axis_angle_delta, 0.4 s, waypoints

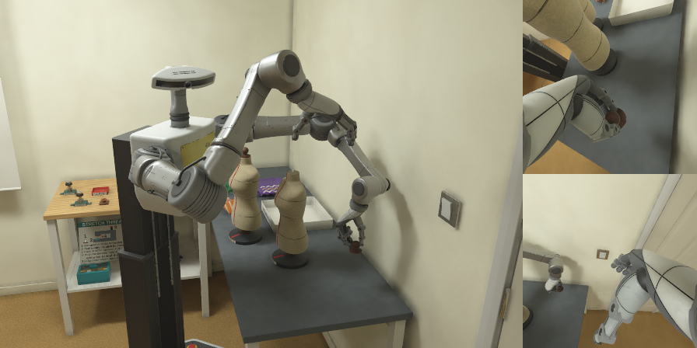R 590 -145 678, -12 37 -92, 95 31 0, 104, tips 8 -21 127, 25 121 130, 6 121 131, -11 121 127. L 626 247 180, 35 -6 -93, 92 -16 36, 24, tips 15 -27 134, 25 -66 136, 7 -68 135, -11 -46 60. Base. Camera 893 -1259 985, -37 86 -34, 92 39 0

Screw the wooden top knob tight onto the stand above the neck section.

right position: -0.3 2.4 -3.2; rotation: 0.86 0.35 0.36 4.9; thumb: 0.0 0.2 0.1; index: 0.0 -0.1 0.1; middle: 0.0 0.0 0.0; ring: 0.0 0.0 0.1
left position: -2.9 2.4 4.2; rotation: -0.01 0.02 1.00 17.7; gripper: 0.9; thumb: 0.0 -1.5 -0.3; index: -0.1 0.7 -0.2; middle: 0.0 0.7 -0.2; ring: 0.0 0.1 0.1
base: 0.0 0.0 0.0
